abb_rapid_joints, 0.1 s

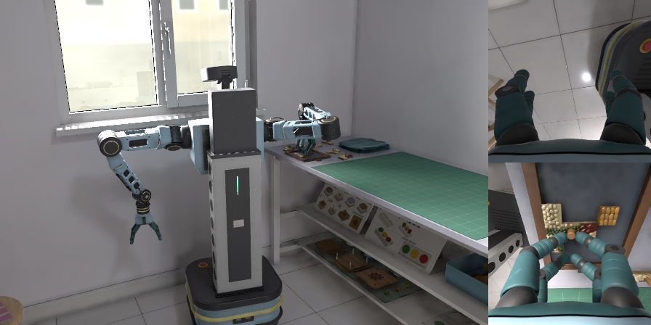R joints 83 136 -71 137 -76 96 -98, 197 -461 789, 0 0 -100, 18 -98 0, 11, tips 19 -11 131, 19 16 131, -19 8 130, -19 -7 130. L joints 55 104 -134 127 -156 32 -30, 100 394 458, 0 0 -100, 0 -100 0, 112, tips 19 66 131, 19 -66 131, -19 -66 131, -19 66 131. Torso joints 452. Base. Camera -1837 407 1365, 93 -24 -28, -26 -97 -2
T_ROB_R: MoveAbsJ [83.3,136.0,-71.1,137.0,-76.4,96.0,-97.8], vmax, fine, tool0;
T_ROB_R: g_MoveTo 10.6;
T_ROB_R: Set_thumb [18.6,-10.7,130.7];
T_ROB_R: Set_index [18.6,16.1,131.4];
T_ROB_R: Set_middle [-18.6,8.0,130.2];
T_ROB_R: Set_ring [-18.6,-7.3,130.1];
T_ROB_L: MoveAbsJ [55.1,103.8,-133.6,127.4,-156.2,31.6,-30.3], vmax, fine, tool0;
T_ROB_L: g_MoveTo 111.7;
T_ROB_L: Set_thumb [18.6,66.1,131.1];
T_ROB_L: Set_index [18.6,-66.1,131.0];
T_ROB_L: Set_middle [-18.6,-66.1,131.0];
T_ROB_L: Set_ring [-18.6,66.1,131.0];
Set_torso [452.4];
Set_base [0.0,0.0,0.0];

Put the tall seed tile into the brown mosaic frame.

T_ROB_R: MoveAbsJ [83.4,135.1,-67.5,135.9,-74.0,98.8,-97.4], vmax, fine, tool0;
T_ROB_R: g_MoveTo 30.5;
T_ROB_R: Set_thumb [18.6,-22.3,130.7];
T_ROB_R: Set_index [18.6,26.1,130.9];
T_ROB_R: Set_middle [-18.6,21.1,130.6];
T_ROB_R: Set_ring [-18.6,-21.3,130.6];
Set_base [0.0,0.1,0.0];
